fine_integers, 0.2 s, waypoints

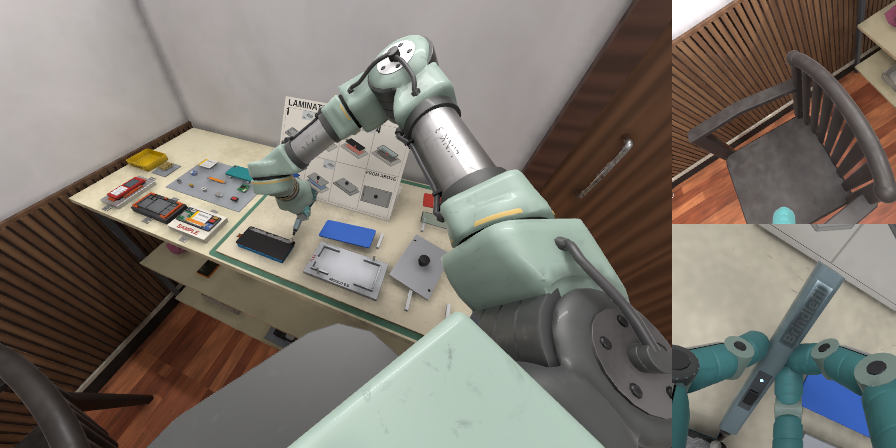R 577 -261 93, 36 -43 -83, -82 -57 -5, 9, tips 0 -19 146, 6 7 143, -6 7 143. L 353 489 335, 79 20 -58, 35 -92 16, 142, tips 0 82 147, 71 -41 147, -71 -41 147. Base. Head -33 47. Camera 93 -44 577, 57 -38 -73, -55 -83 0
57652,-26144,9293,24801,-13134,7942,909,0,-1875,14636,625,715,14312,-603,718,14348,35303,48927,33490,-27019,-6177,-14355,14210,0,8202,14656,7110,-4104,14652,-7110,-4105,14653,0,0,0,-5842,8164

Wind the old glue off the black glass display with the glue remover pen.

58220,-25810,9363,24799,-13137,7965,0,0,-505,14013,-168,-86,13717,191,-91,13750,35294,48899,33504,-27010,-6174,-14370,14210,0,8201,14656,7111,-4104,14652,-7110,-4105,14652,-5,3,0,-5838,8162
